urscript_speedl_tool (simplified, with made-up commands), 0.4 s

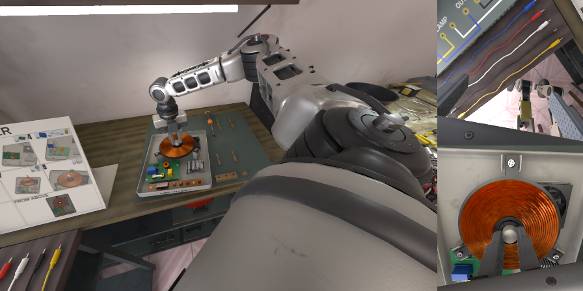R -171 402 432, 0 100 0, 92 0 39, 18. L -468 208 -91, 0 100 0, 62 0 79, 110. Base. Head -52 45. Camera 1289, 0 71 71, 100 0 0

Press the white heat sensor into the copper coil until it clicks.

right: speedl(in_tool([0.000, -0.001, 0.013, 0.00, 0.00, 0.00]), a=5)
right: rq_move(230)
left: speedl(in_tool([0.000, 0.000, 0.000, 0.00, 0.00, 0.00]), a=5)
left: rq_move(0)
set_base([0.000, 0.000, 0.000])
set_head([0.00, 0.00])
